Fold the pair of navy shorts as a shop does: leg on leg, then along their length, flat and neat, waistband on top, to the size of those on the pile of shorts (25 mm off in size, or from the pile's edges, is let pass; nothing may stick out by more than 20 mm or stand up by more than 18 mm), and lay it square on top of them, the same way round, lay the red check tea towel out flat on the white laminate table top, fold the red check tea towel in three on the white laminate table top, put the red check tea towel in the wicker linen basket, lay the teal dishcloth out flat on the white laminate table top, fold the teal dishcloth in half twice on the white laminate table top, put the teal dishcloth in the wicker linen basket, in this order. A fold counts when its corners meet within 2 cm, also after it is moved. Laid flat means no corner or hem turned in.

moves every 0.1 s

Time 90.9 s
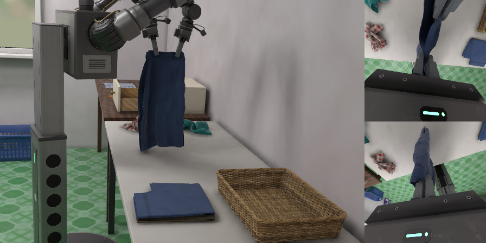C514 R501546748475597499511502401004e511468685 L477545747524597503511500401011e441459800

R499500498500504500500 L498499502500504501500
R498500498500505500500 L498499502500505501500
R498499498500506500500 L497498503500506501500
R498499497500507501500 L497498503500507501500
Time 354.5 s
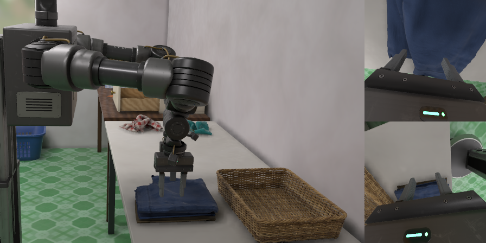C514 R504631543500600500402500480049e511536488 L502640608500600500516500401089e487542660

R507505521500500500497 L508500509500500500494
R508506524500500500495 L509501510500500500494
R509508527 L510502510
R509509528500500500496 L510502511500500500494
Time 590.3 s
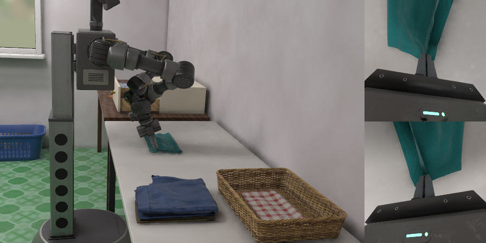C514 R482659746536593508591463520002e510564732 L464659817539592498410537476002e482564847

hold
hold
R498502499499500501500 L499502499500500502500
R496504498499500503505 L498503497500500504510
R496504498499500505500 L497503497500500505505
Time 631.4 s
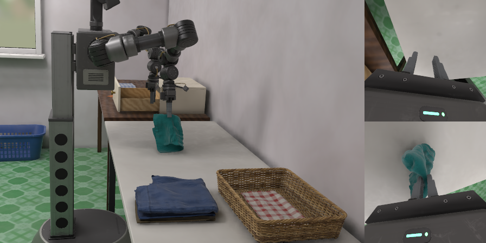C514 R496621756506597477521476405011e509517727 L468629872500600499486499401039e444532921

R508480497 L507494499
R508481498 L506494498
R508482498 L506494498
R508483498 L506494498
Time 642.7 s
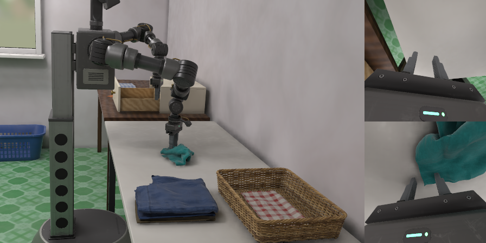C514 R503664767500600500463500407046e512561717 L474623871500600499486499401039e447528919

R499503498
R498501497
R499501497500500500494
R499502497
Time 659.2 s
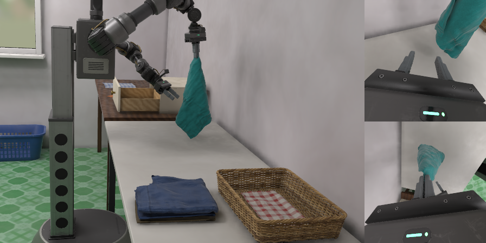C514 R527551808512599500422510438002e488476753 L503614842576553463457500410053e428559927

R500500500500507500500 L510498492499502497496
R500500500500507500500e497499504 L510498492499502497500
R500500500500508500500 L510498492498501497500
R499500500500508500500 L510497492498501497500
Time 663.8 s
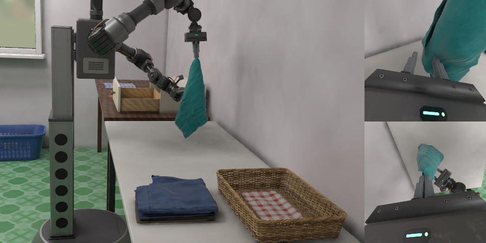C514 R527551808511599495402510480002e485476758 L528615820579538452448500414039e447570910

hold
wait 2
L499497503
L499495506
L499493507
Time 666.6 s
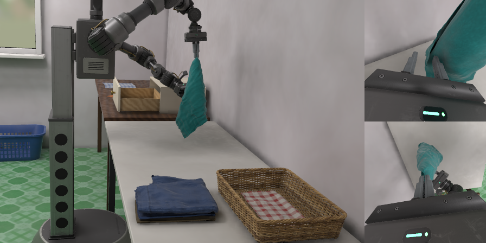C514 R527551808511599495402510480002e485476758 L533609820579538452448500414039e450565909

hold
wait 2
L500496500
L500491500
L500488500
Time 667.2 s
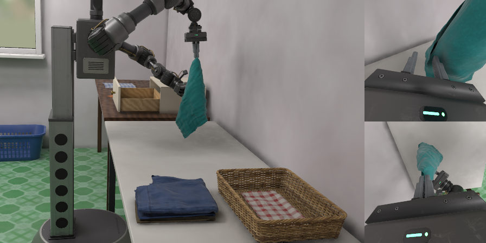C514 R527551808511599495402510480002e485476758 L533607820579538452448500414039e450564910

L500488500
L500487499
L500486499e504488502
L501487499
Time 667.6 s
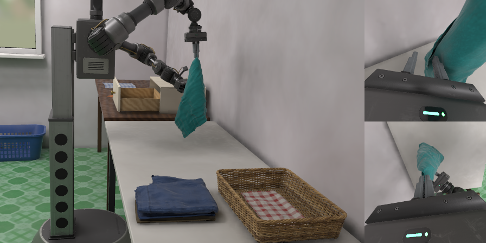C514 R527551808511599495402510480002e485476758 L534601820579538452448500414039e451561911

L502488498
L502488498
L502490498
L501494499
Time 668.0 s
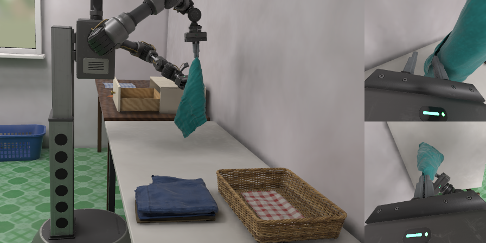C514 R527551808511599495402510480002e485476758 L534597820579538452448500414039e452557911

L500498499
hold
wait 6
L501503498
L501507497
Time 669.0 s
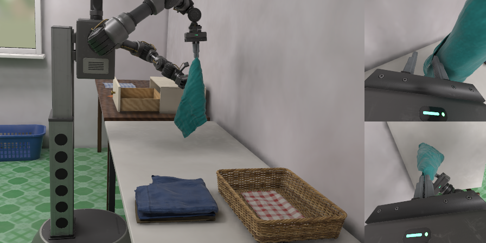C514 R527551808511599495402510480002e485476758 L534596819579538452448500414039e453557911

L501510496
L501511496
L502511497
L502511498
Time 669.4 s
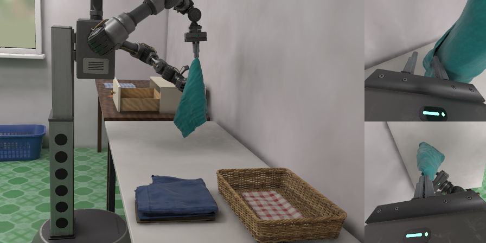C514 R527551808511599495402510480002e485476758 L535601818579538452448500414039e453561909

L502511498
L502512498
L503513498
L503512498
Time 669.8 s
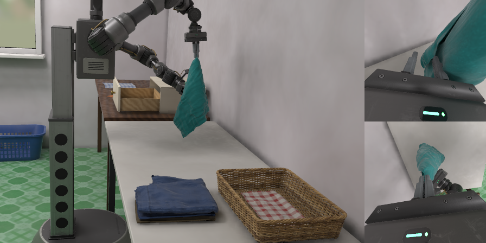C514 R527551808511599495402510480002e485476758 L536606817579538452448500414039e453564907

L503512499
L502512499
L502512499
L502511499
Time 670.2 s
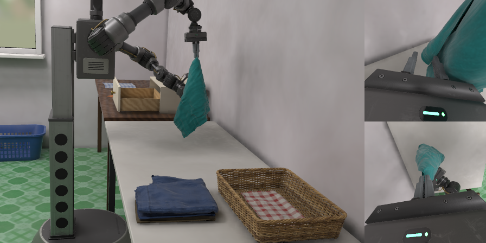C514 R527551808511599495402510480002e485476758 L538612816579538452448500414039e453567905

L502511500
L502511500
L502510500
L502509500
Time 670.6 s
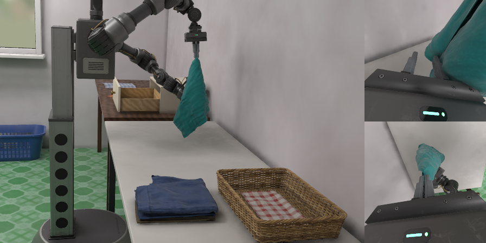C514 R527551808511599495402510480002e485476758 L539616816579538452448500414039e453570903

hold
L500502500
hold
hold
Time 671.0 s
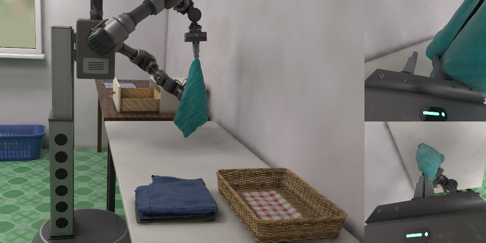C514 R527551808511599495402510480002e485476758 L539618816579538452448500414039e453571903

hold
hold
hold
hold
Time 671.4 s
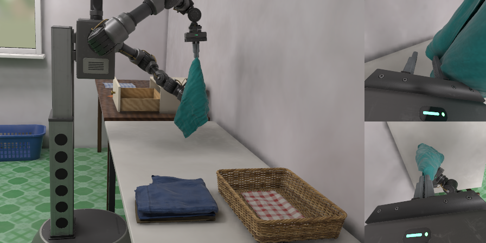C514 R527551808511599495402510480002e485476758 L539618816579538452448500414039e453571903

hold
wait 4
L501500504
L502500509
L503499512e498493506
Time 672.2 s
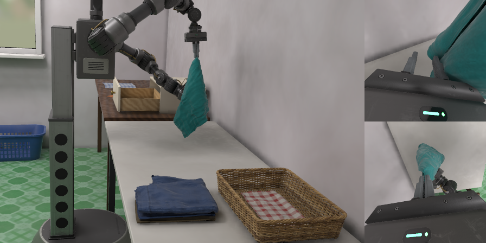C514 R527551808511599495402510480002e485476758 L539618819579538452448500414039e453571904

L502499513
L500500514
R500500499 L497500513
L494496513
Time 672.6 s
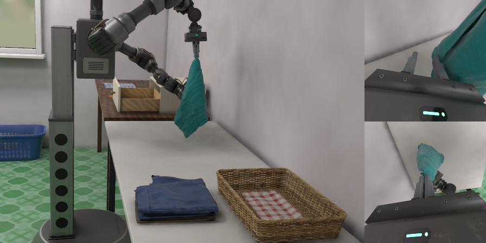C514 R527551808511599495402510480002e485476758 L539618824579538452448500414039e451569907

L492492514500501500503
L489489514
L487487514500500500505
L487485512
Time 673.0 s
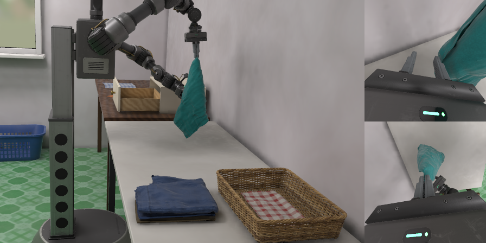C514 R527551808511599495402510480002e485476758 L534613831579538452448500415044e446565913

L487484508
L489483504
L492484501
L493483499
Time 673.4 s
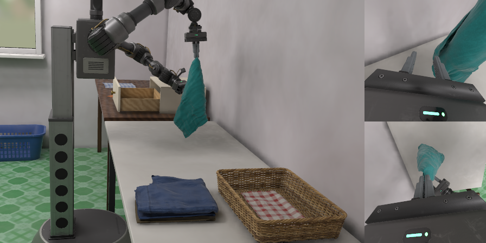C514 R527551808511599495402510480002e485476758 L531606832579538452448500415044e443561918

L493483499500500500503
L494482499
L495482499500500500504e501487504
L495482499e501486504
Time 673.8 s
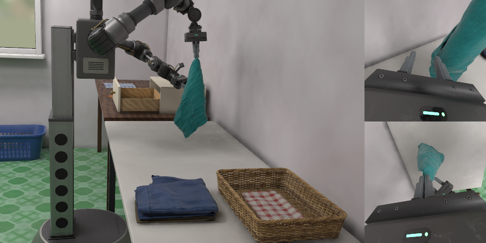C514 R527551808511599495402510480002e485476758 L528598832579538452448500415048e442556920

L495482498e500488504
L495482498e499489504
L495483499e500488503
L496484499
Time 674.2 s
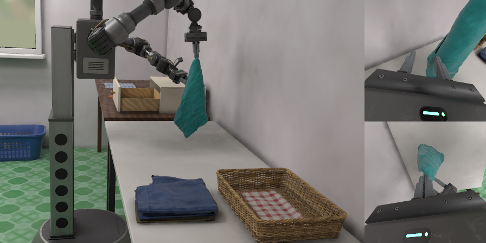C514 R527551808511599495402510480002e485476758 L526591832579538452448500415048e442551922

L497486499500500500503
L498486499
L498488500
L499493499
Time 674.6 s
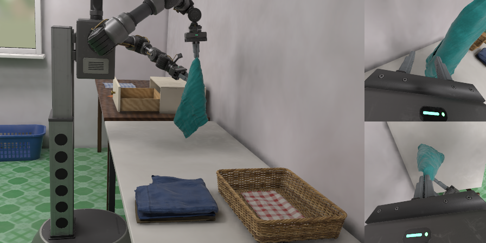C514 R527551808511599495402510480002e485476758 L525585831579538452448500415051e442547923

L499497499
hold
hold
hold
hold
L500500500
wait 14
R500500500500499500500
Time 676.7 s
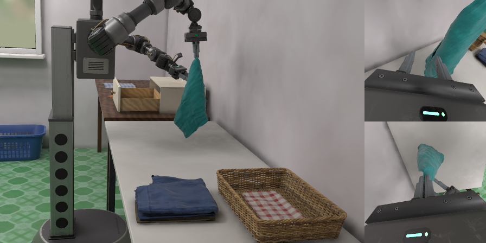C514 R527551808511599495402510480002e485476758 L524585831579538452448500415051e442547923

R500500500500498500500 L500499499
R500500500500497500500 L499498499
R500499500500497500500 L499497499499500499500
R500499499500496500500 L499496499
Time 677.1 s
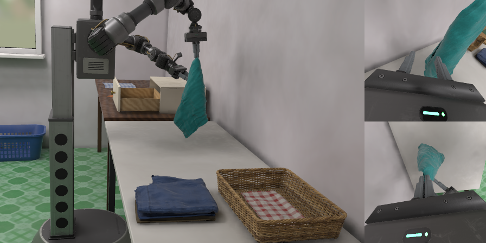C514 R527551808511599495403510476002e485476758 L524584831579537452448500415051e442547923

R499499500500494500500 L498496499
R500500500500493500500 L498495499500500499500
R500500499499493500500 L498495498
R500500499499493500500 L498495498499500499500
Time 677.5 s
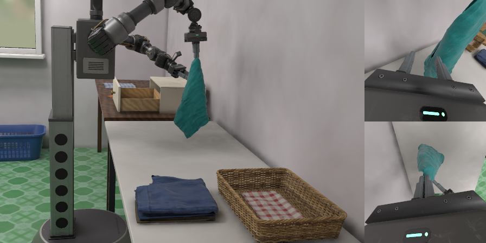C514 R527551808512599495406509466002e485475757 L524582830580536452448500415051e441547923

R500500500500492500500 L497495498
R500500500500491500500 L497494498499500499500
R499499500499491500500 L497493498499500498500
R500499500499490500500 L497493498
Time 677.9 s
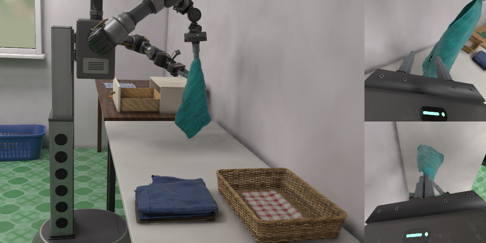C514 R527551808512599496411509454002e485474756 L522580830581533451448500415051e441547923

R500500500500490500500 L497494498499500499500
R500500500500489500500 L497493498499500498500
R500500499499489500500 L497493498
R500499499499489500500 L497492498499500499500
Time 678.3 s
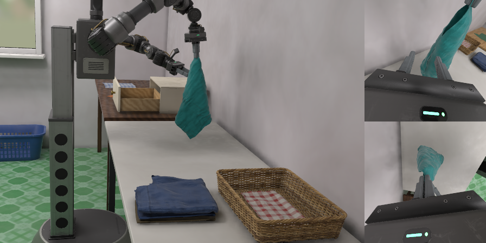C514 R527551808512599497419509442002e484474755 L521577829581532451448500415051e440547924

R499499500500489500500 L497491498499500498500
R499500500500489500500 L497492498
R500500500499488500500 L497493498499500498500
R500500500499488500500 L497492498
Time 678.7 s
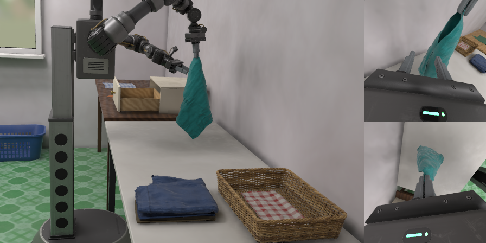C514 R527551808513599499431508428002e484473754 L520574828582528450448500415051e440546924

R500500500500489500500 L496493498499500499500
R500500500500489500500 L497492498499500498500
R500499499499489500500 L497493497
R500499499499490500500 L497493497499500499500
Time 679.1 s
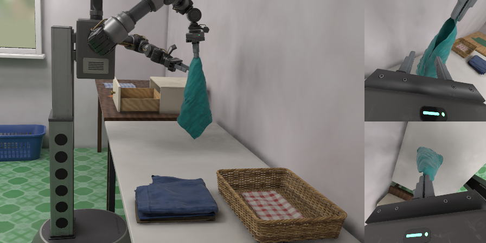C514 R527551808513599500442507419002e484472753 L519571828582527450448500415051e439546924

R500500500500490500500 L497492498499500499500e500496501
R500500500500490500500e497496499 L497493498499500498500e500496501
R500500500499490500500 L497493498e500498500
R499499500499491500500 L497494498e500499500
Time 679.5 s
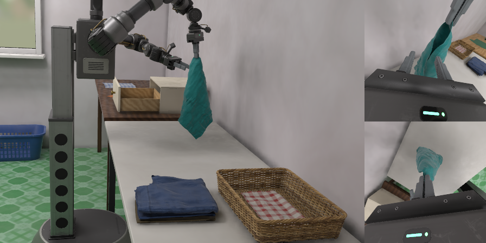C514 R527551808513599501457506410002e483470753 L517567827583524450448500414051e439545925

R499499500500491500500 L498494499499500499500e499500501
R500500500500492500500 L498495498e500500500
R500500500500493500500 L498495498500500499500e500500500
R500500499500494500500 L498495498500500499500e500500500
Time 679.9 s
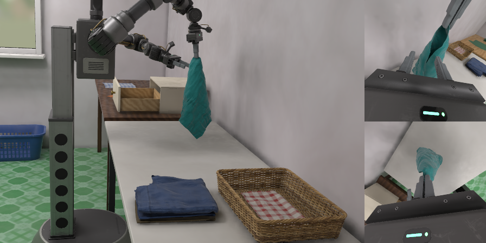C514 R527551808512599502467506406002e482470752 L516565826583523450448500414051e439545925

R500500499500494500500 L498496499499500499500e499500501
R500499500499495500500 L498496499e499499501
R500499500499496500500 L499497499500500499500e500500500
R500500500500497500500
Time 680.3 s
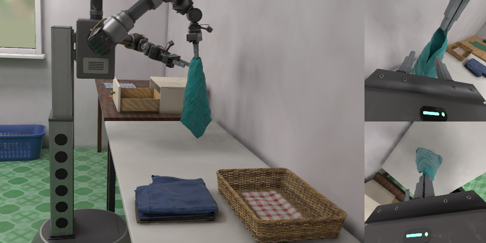C514 R527551808512599502474505404002e482469752 L516564826584521449448500414051e439545925

R500500500500498500500 L499499499
hold
hold
R499500500
hold
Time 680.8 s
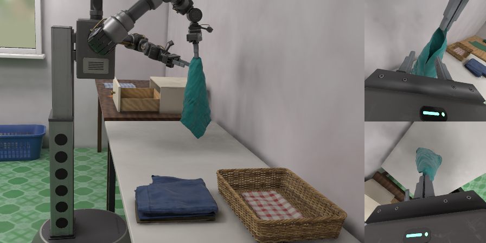C514 R527551808512599502475505403002e482469752 L516564826584521449448500414051e439545925

hold
hold
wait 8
R500500500500499500500 L503499499
R500500500500498500500 L506498497
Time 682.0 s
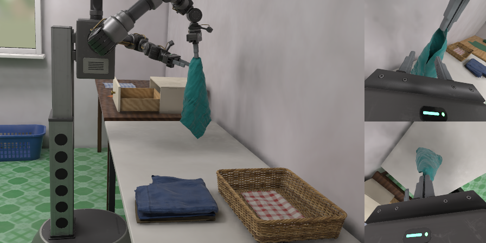C514 R527551808512599502476505403002e482469752 L516564825584521449448500414051e439545925

R500500499500498500500 L507497495
R500499499500498500500 L508498495
R500499500500498500500 L508498495
R500500500500497500500 L508498494
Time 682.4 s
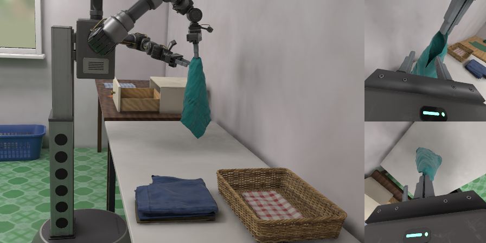C514 R527551808512599503479505402002e482469752 L520563823584521449448500415051e443544923

R499500500500497500500 L509498494
R500500500500497500500 L510498494
R500499500499497500500 L511498493
R500500499499497500500 L511499494
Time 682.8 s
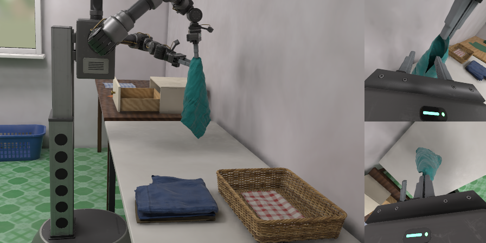C514 R527551808512599502483504402002e482469752 L524562820584521449448500415051e447543920

R500500500500497500500 L511500493
R500500500500497500500 L512500492
R500500499500497500500e503503499 L513501491
R500500499500497500500e504504499 L513501491
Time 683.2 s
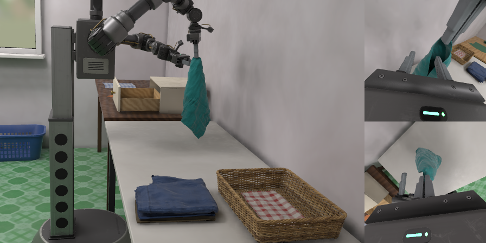C514 R527551808512599503487504401002e482469752 L529562817584521449448500415051e451543916

R500500500500497500500e502502500 L513501491
R500499500499497500500e500500501 L512501492
R499499500499497499500 L509501494
R499500500500497500500 L506502496
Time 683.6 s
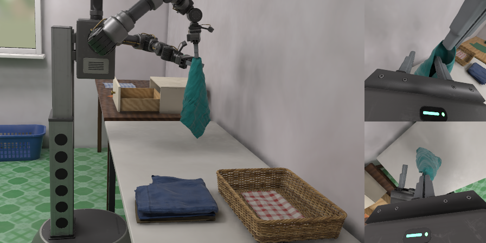C514 R527551808512599502492503400002e483470752 L534563814584521449448500414051e455543912

R499500500500497500500 L505503499
R500500500500497500500 L503505500
L502507500e501500499
R500499500500499500500 L501509501500500501500e500501500
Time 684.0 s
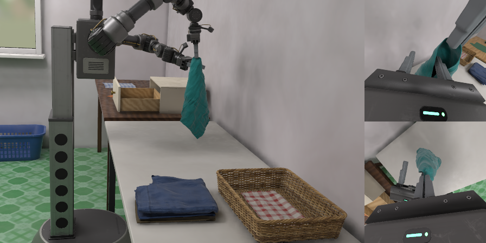C514 R527551808512599503495504400002e483470752 L535565814583521449448500415051e456544911

L501511501
L501512501
L500511500
L500510500
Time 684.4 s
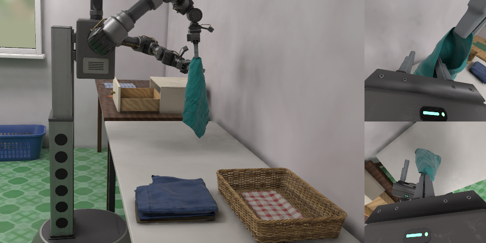C514 R527551808512599503495504400002e483469752 L536570814583522449448500415051e455548911

L500506500
hold
hold
hold
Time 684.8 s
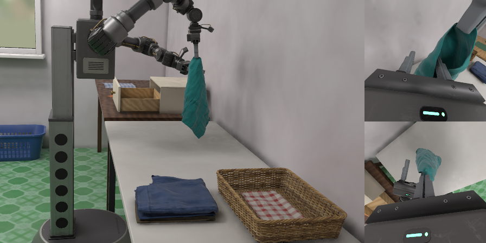C514 R527551808512599503495504400002e483469752 L536571814583522449448500415051e455549911

hold
hold
hold
hold
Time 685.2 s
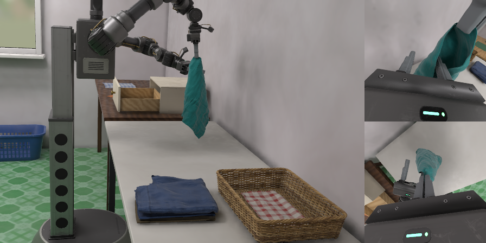C514 R527551808512599503495504400002e483469752 L536571814583522449448500415051e455549911

hold
hold
hold
hold
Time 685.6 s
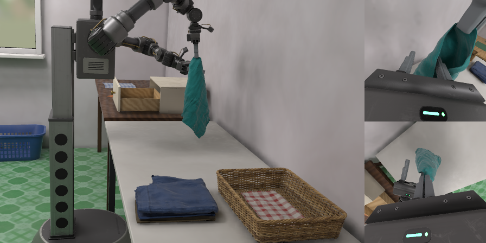C514 R527551808512599503495504400002e483469752 L536571814583522449448500415051e455549911

hold
hold
R500500500500501500500 L500504501501500501500
R500500500500502500500 L500508501
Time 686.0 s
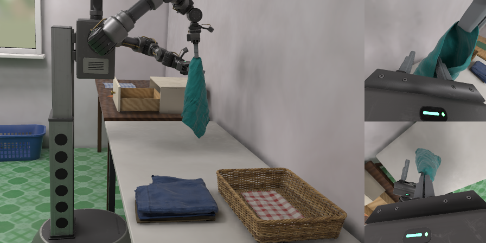C514 R527551808512599503495504400002e483470752 L536572814583523449448500415051e455549911

R500500500500503500500 L501511501
R499500500500503500500 L501512501
R499500500500503500500 L501512502500500501500
R500500499500504500500 L500513502501500501500
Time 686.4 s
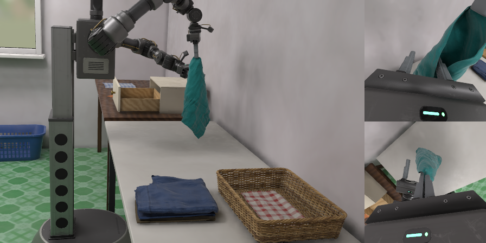C514 R527551808512599502490504401002e483470752 L536577815583524450448500415051e455552911

R500500499501504500500 L500514502501500501500
R500500500501504500500 L500515502
R500500500501504500500 L500515503501500501500
R500499500500505500500 L499516503501500502500
